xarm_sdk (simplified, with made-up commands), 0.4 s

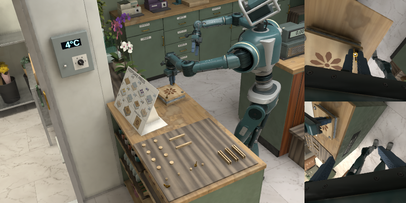R 526 -93 1069, -16 55 -82, 19 -80 -57, 110. L 570 174 933, 0 -1 -100, -35 -93 0, 12. Base. Camera -494 1814 2034, 51 -67 -54, -82 -56 -9
right.set_servo_cartesian([526.1, -93.4, 1069.3, -145.1, 1.6, 14.4])
right.set_gripper_position(850)
left.set_servo_cartesian([569.7, 173.6, 932.6, 179.7, -0.4, -20.8])
left.set_gripper_position(91)
base.move(0.0, 0.0, 0.0)

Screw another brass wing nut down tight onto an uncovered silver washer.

right.set_servo_cartesian([525.8, -93.3, 1069.4, -145.1, 1.5, 14.4])
left.set_servo_cartesian([569.4, 175.1, 933.0, 179.8, -0.4, 20.3])
left.set_gripper_position(331)
